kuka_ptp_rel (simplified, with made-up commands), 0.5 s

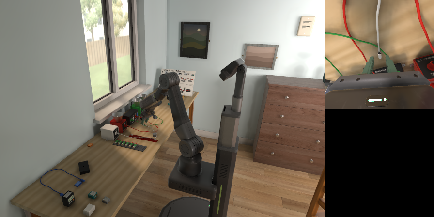R joints 29 37 88 5 30 -9, 541 -331 41, 40 -18 -90, 40 91 0, 33. Torso joints 335. Base. Camera -171 1144 870, 32 -86 -40, -94 -35 1

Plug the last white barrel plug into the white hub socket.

PTP_REL {A1 -0.15, A2 3.12, A3 -1.14, A4 0.16, A5 -1.85, A6 -0.06}
GRIP(26.1)
